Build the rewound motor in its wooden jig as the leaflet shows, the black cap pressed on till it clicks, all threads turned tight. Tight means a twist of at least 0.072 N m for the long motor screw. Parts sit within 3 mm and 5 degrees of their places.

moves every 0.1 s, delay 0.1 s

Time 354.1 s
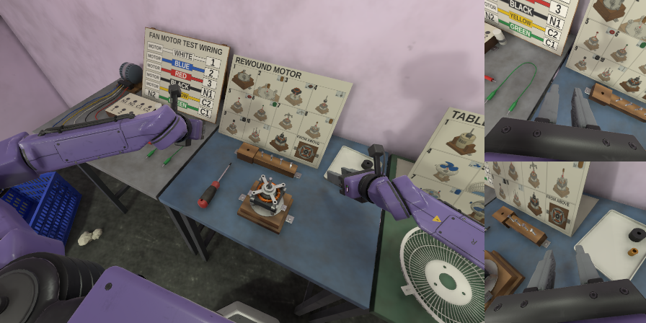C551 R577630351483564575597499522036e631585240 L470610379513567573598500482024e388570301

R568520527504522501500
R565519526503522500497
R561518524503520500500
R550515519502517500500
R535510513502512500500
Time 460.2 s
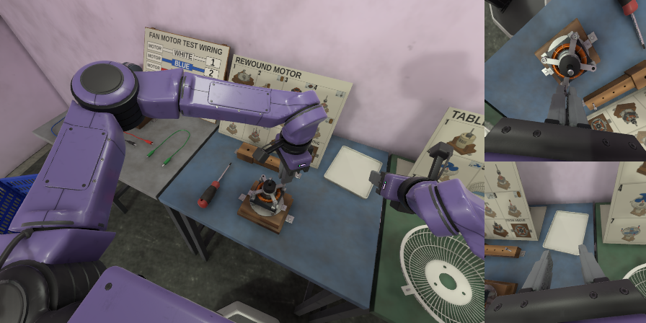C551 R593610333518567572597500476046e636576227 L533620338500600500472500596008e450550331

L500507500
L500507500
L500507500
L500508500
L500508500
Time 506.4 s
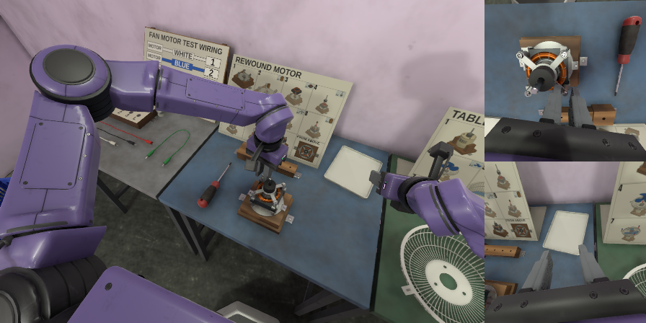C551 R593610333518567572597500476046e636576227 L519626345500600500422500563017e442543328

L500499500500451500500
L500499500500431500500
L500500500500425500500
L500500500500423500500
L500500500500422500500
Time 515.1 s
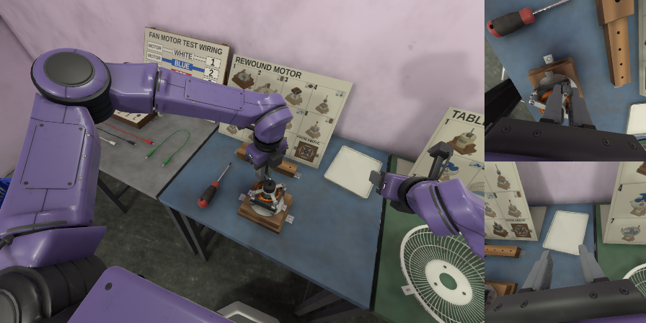C551 R593610333518567572597500476046e636576227 L519626345500600500576500565016e441545329

L500500500500423500500
L500500500500423500500
L500500500500427500484
L500500500500447500500
L500500500500471500500
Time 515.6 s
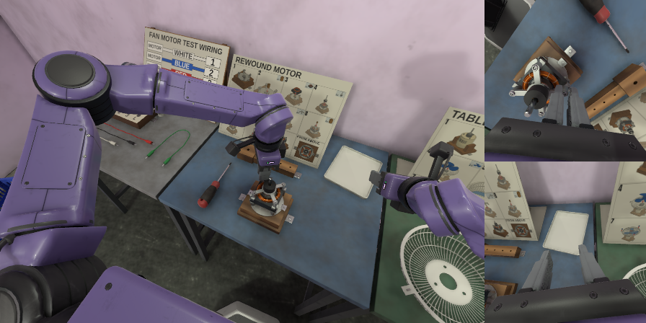C551 R593610333518567572597500476046e636576227 L519626345500600500478500598008e441546329

hold
L500500501500502500500
L500500501500525500500
L500500501500549500500
L500500501500568500500
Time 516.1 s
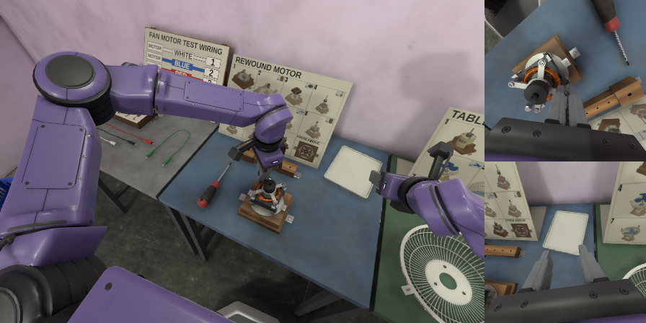C551 R593610333518567572597500476046e636576227 L519626345500600500476500597008e441546329

L500500501500575500500
L500500501500577500500
L500500500500577500500
L500500500500577499500
L500500500500577499500
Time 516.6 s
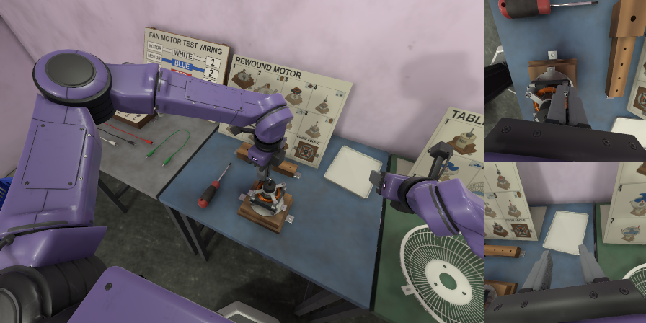C551 R593610333518567572597500476046e636576227 L519626345500600500573501568008e441545329

L500500500500577499500
L500500500501577499500
L500500500501578500500
L499500500500578500500
L499500500500577500500
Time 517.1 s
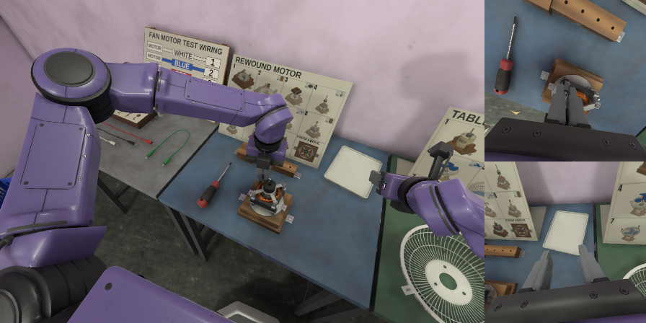C551 R593610333518567572597500476046e636576227 L519626345500600500594500465008e441545329

L499500500500577500500
L499500500500577500500
L499500500500577500500
L499500500500577500500
L499500500500577500500
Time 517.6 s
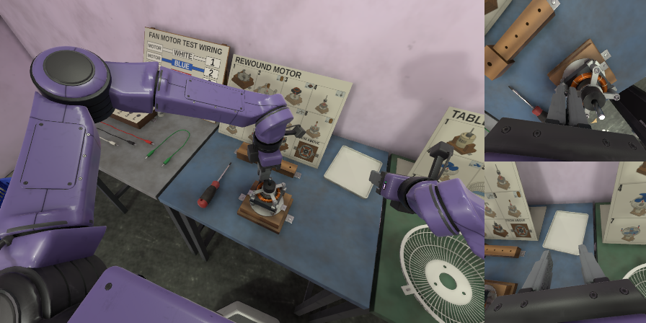C551 R593610333518567572597500476046e635576227 L519626345500600500510500401008e441544328

L499500501500578500500
L499500501500578500500
L499500501500577500500
L499500501500577500500
L499500501500577500500
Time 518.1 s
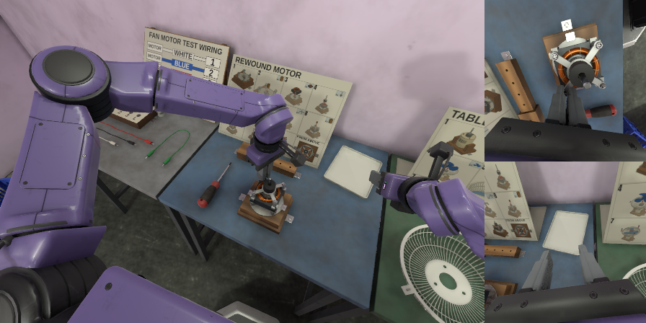C551 R593610333518567572597500476046e635576227 L519626345500600500415500447008e441544328

L499500501500577500500
L499500501500577500500
L499500501500573500500
L500500501500553500500
L500500501500529500510
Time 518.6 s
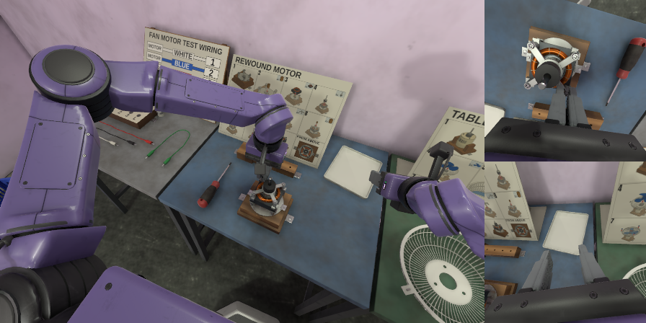C551 R593610333518567572597500476046e635576227 L519626345500600500413500550008e441543328

L500500501500510500509
hold
hold
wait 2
L500500500500476500500
L500500500500452500500
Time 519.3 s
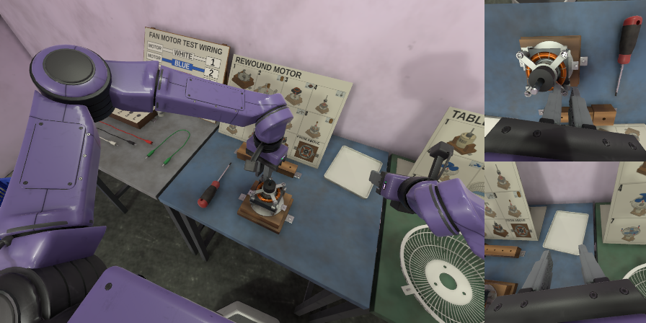C551 R593610333518567572597500476046e636576227 L519626345500600500422500563017e442543328

L500499500500432500500e501497499
L499499500500426500500
L499499500500425500500
L500500499500425500500
L500500500500425500500
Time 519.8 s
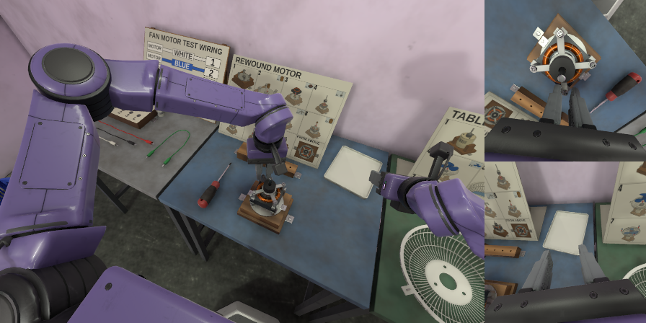C551 R593610333518567572597500476046e636576227 L519626345500600500401500484017e442543328

L500500500500425500500
L500500500500425500500
L500500500500424500500
L500500500500424500500
L500499500500424500500
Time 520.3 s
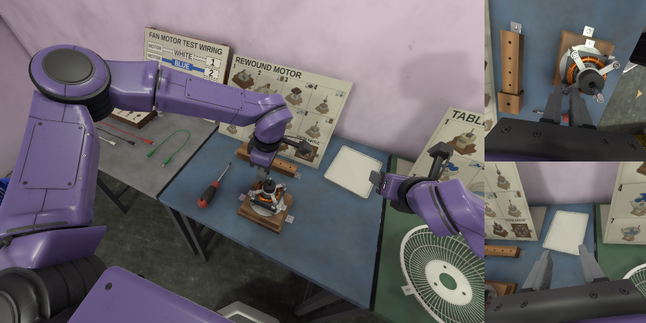C551 R593610333518567572597500476046e636576227 L519626345500600500468500405017e442543328

L500499500500425500500
L500500500500425500500
L500500500500425500500
L500500500500429500483
L500500500500449500500
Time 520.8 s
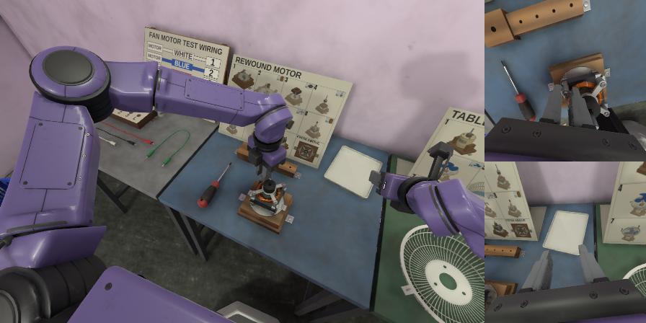C551 R593610333518567572597500476046e636576227 L519626345500600500569500427017e441544328

L500500499500472501500
hold
L499500500500501500500
L499500500500522500500
L499500500500544500500
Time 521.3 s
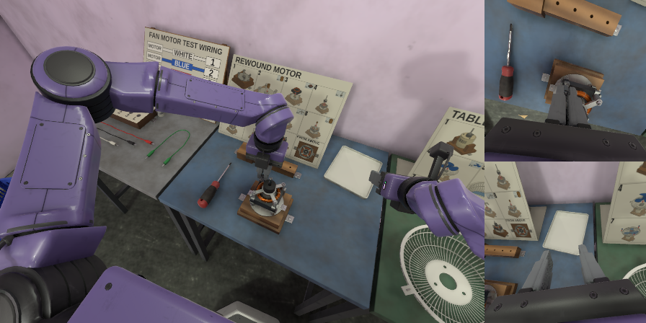C551 R593610333518567572597500476046e635576227 L519626345500600500593500465007e441544328

L499500500500561500500
L499500500500568500500
L499500500500570500500
L499500500500570500500
L499500500500570500500
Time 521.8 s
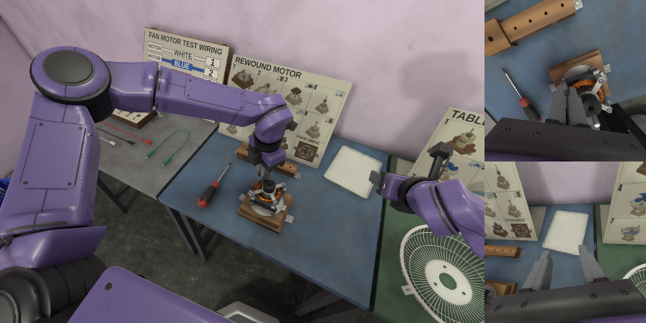C551 R593610333518567572597500476046e635576227 L519626345500600500542500409007e441544328

L499500500500570500500
L499500501500571500500
L499500501500571500500
L499500501500570500500
L499500501500570500500
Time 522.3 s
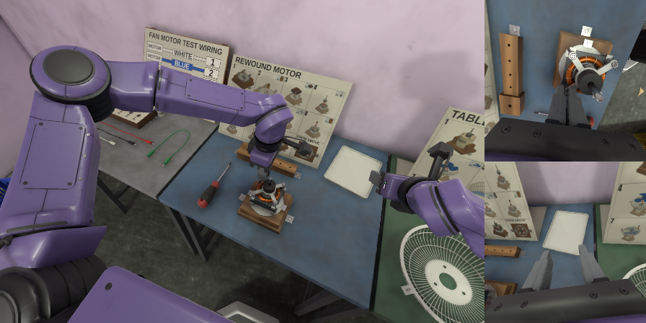C551 R593610333518567572597500476046e635576227 L519626345500600500446500416007e442544328

L499500501500570500500
L499500501500570500500
L499501501500570500500
L499501501500567500500
L499501501500553500500
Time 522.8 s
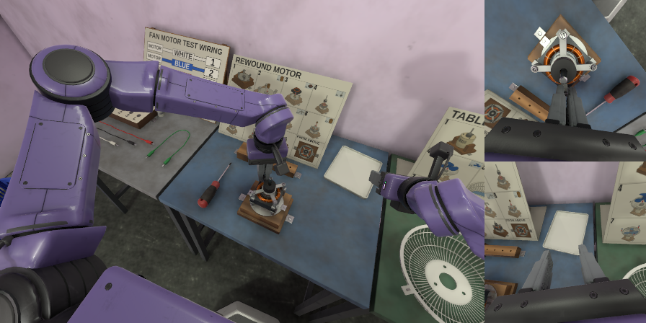C551 R593610333518567572597500476046e635576227 L519626345500600500400500501007e442543328

L500501501500536500500
L500501501500519500500
hold
hold
L500501501
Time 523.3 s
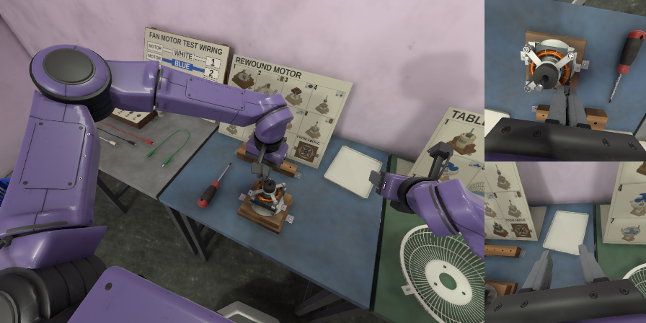C551 R593610333518567572597500476046e636576227 L519626345500600500414500550007e442543328

hold
hold
L500501501500499500511
hold
hold
hold
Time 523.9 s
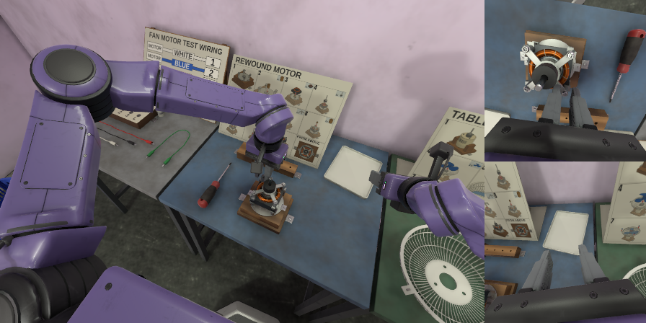C551 R593610333518567572597500476046e636576227 L519626345500600499414500550018e442543328

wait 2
R500498500 L500497500e500495499
R500491500e500491500 L500491500e500489499
R500482500e500483500 L500482500e500480499
R500473500e500475500 L500473500e499474499
R500467499e500471500 L500467500e498470499
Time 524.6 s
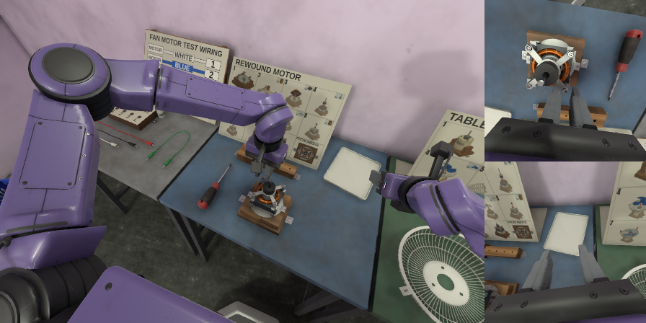C551 R593610333518567572597500476046e635577227 L519626345500600500413500550018e442544328

R500467500e500470500 L500467500e499470499
R500470500e500471500 L500470500e499471499
R500475500e500474500 L500475500e500474500
R500482500e500478500 L500482500e500478501
hold
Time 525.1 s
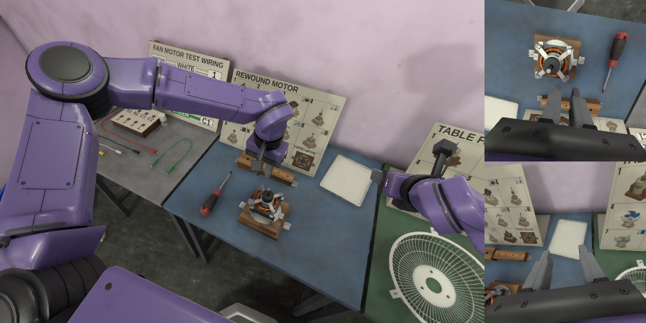C551 R594608333518567572597500476046e636576227 L519624345500600500413500550018e442543328

hold
hold
hold
hold
hold
L496502498498493500507
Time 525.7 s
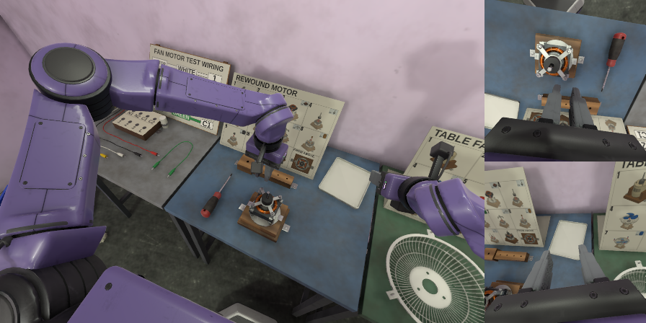C551 R593610333518567572597500476046e636576227 L519626345500600500413500550018e442543328

L492506497495485501519
L487510495491475502500
L483513494488468502506
R499500500 L481515493486463502500
L480516493485461501507
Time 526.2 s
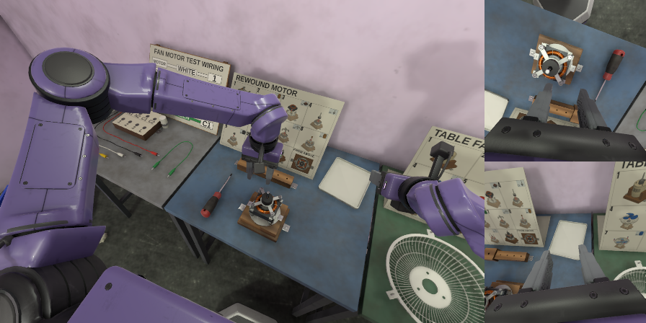C551 R593610333518567572597500476046e635576227 L516628344499600492404502529043e440545329

L481515493485460500500
L482515493485460499504
L483515493486460497500
L484515494486460495500
L484514495487460493500
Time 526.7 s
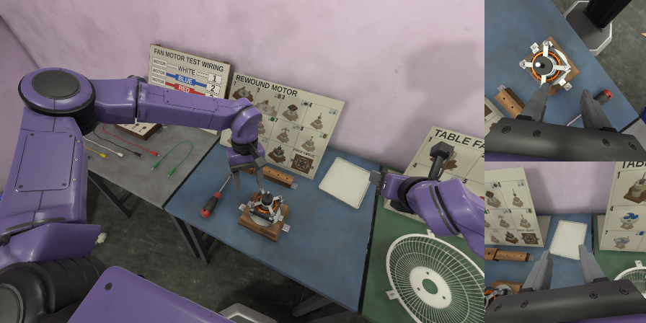C551 R593610333518567572597500476046e636576227 L508635341510596473404502472054e429553329

L485514496488460492500
L485514496489460491500
L485514497490460490500
L485514498491460488500
L485513500492460487500
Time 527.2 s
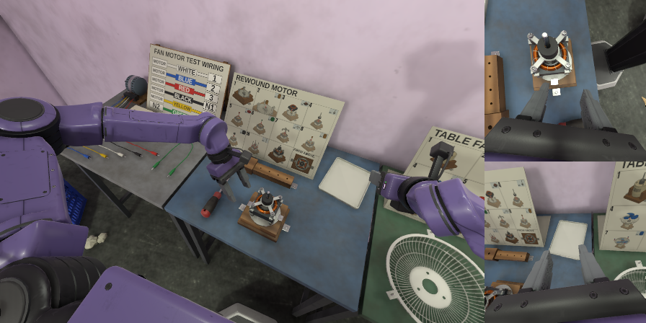C551 R593610333518567572597500476046e636576227 L502641339538588471436503423054e410562322

L485513501494460486500
L484513501496460486500
L483514502498460485500
L483514503499460486500
L485511503500466487500
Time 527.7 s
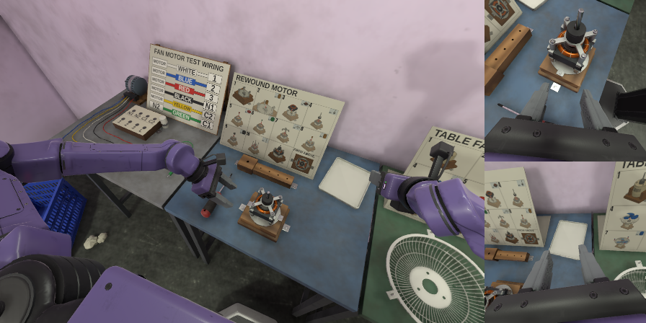C551 R593610333518567572597500476046e636576227 L495647340565576495489503401054e392571307

L487508503501472489500
L489506502502477491500
L490507502502479493500
L491506502502481494500
L492505501502484494500
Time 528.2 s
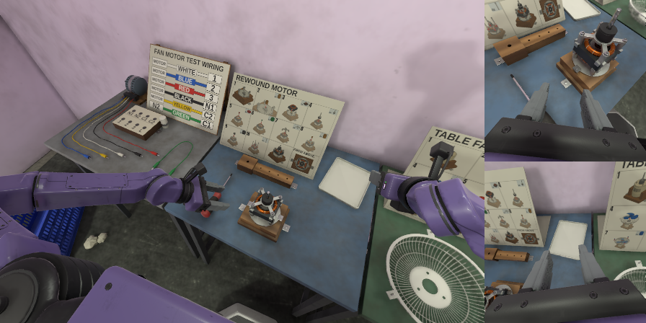C551 R593610333518567572597500476046e636576227 L490651341572565525531503405054e384575294

L492504501502485495500
L493504501502486495500
L492504502502486495500
L491505503503484495500
L488506503504479494500
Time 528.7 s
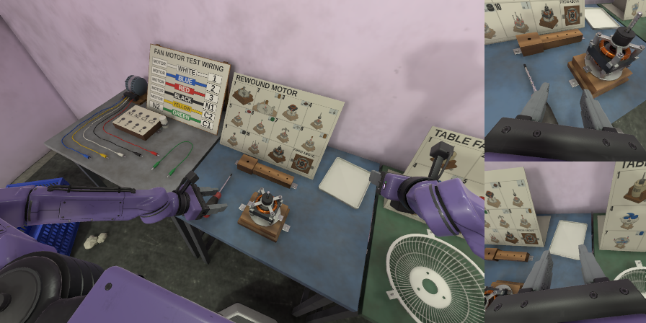C551 R593610333518567572597500476046e636576227 L486653341569559542551502414054e383576291

L485507503506474493500
L482507504508470491500
L481508503509468490500
L482507502509471491500
L485506501507477493500
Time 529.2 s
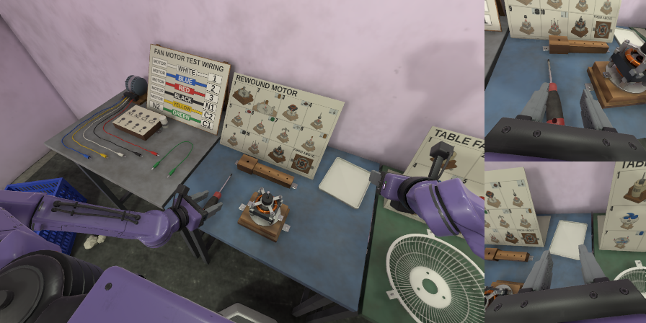C551 R593610333518567572597500476046e636576227 L480656343554548569578502437054e386577297

L490504500504485496500
L495502500
L498501500501496500500
hold
hold
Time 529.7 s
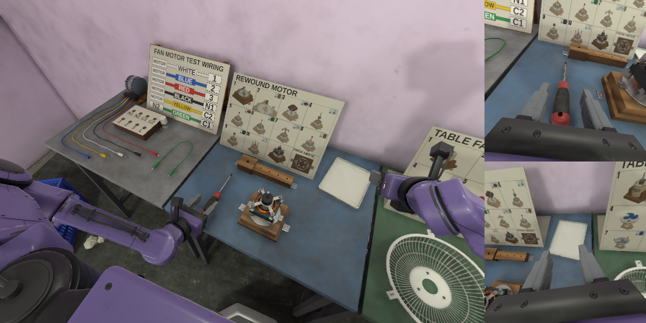C551 R593610333518567572597500476046e636576227 L476658343541540582590499456054e392579306

hold
L500507500500501500497
L500515500
L500521499e512509512
L500522499e513511512
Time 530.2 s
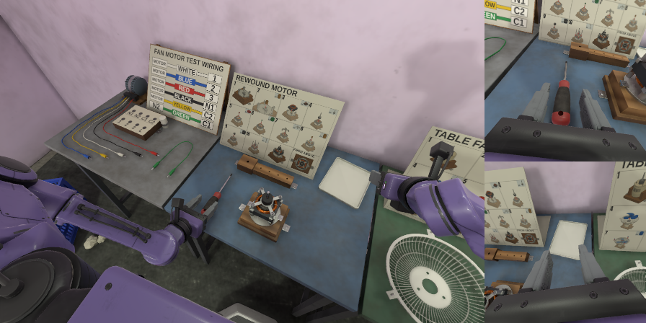C551 R593610333518567572597500476046e636576227 L476660343540540582590500456051e393580308

L500520500e512512509
L500518500e511508510
L500512500e508505507
Le505503504
hold
